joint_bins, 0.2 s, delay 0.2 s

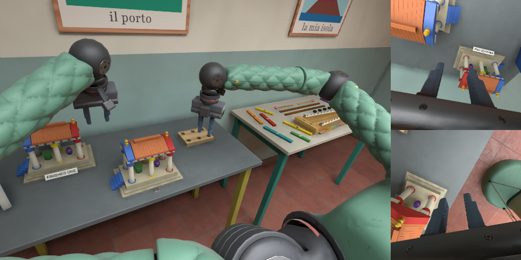R joints 101 12 -86 106 -78 93 -51, 596 188 225, 0 0 -100, -55 -83 0, 27. L joints 131 90 -104 126 90 -99 51, 560 546 306, 33 10 -94, -29 96 0, 40. Torso joints 470. Camera -58 411 651, 82 -23 -53, -21 -97 9

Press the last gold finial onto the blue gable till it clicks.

done
